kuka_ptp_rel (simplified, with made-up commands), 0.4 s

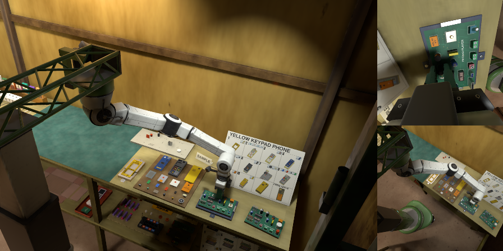R joints 31 64 91 52 -69 -73 2, 589 -517 895, 0 -1 -100, -100 -5 0, 20. Torso joints 591. Base. Camera -507 -770 2084, 76 32 -57, 43 -90 7

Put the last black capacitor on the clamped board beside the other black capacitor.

PTP_REL {A1 -1.26, A2 0.59, A3 0.10, A4 2.63, A5 0.40, A6 -0.75, A7 -1.74}
GRIP(18.7)
